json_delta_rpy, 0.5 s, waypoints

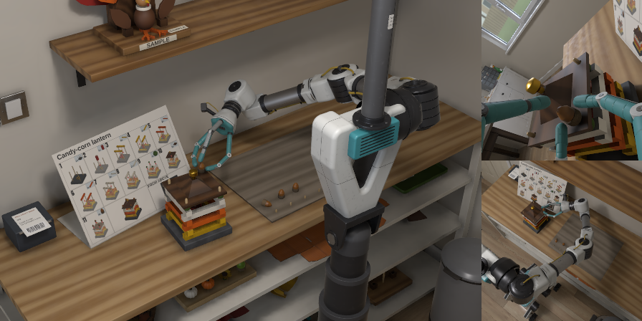R 523 147 189, -49 80 -35, 28 -23 -93, 33, tips 0 -23 199, 20 12 199, -20 11 199. Base. Camera -1100 1053 1482, 69 -45 -57, -54 -84 0

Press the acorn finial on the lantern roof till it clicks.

{"arm": {"position": {"x": 0.1, "y": 0.7, "z": -0.1}, "rotation": {"roll": -23.0, "pitch": -18.4, "yaw": 17.5}, "thumb": {"thumb_x": 0.0, "thumb_y": -0.1, "thumb_z": 0.0}, "index": {"index_x": 0.1, "index_y": 0.0, "index_z": -0.1}, "middle": {"middle_x": -0.1, "middle_y": 0.0, "middle_z": -0.1}}, "base": {"forward": 0.1, "left": -0.1, "turn_left": 0.0}}
